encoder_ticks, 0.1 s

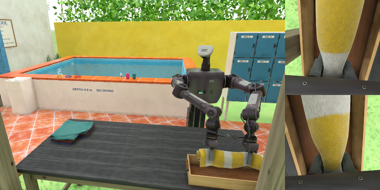R joints 94 8 -110 54 -68 4 54, 658 -79 136, 22 -2 -97, 97 -10 22, 28. L joints 95 14 -114 52 -63 10 37, 682 137 136, 22 -3 -97, -97 10 -22, 29. Torso joints 764. Base. Camera 1661 -443 898, -94 -5 -34, -5 100 -1
3113,2138,798,2660,1271,2089,2662,28,3127,2205,748,2643,1333,2165,2464,29,764,0,0,2048

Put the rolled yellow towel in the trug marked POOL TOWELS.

3106,2139,797,2659,1278,2084,2662,25,3120,2202,747,2638,1339,2162,2464,27,764,0,0,2048
